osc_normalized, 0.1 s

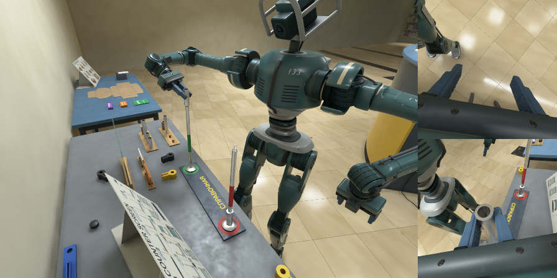R 352 -282 416, -18 82 -54, 98 21 -1, 23. L 230 400 167, -44 7 -90, 17 99 0, 82. Base. Camera 895 388 721, -61 -60 -52, -70 71 0

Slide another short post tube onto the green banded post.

[-0.001, -0.001, -0.031, 0.000, 0.000, 0.000, 1.00, 0.000, 0.000, 0.000, 0.000, 0.000, 0.000, -0.49, 0.000, 0.000, 0.000]
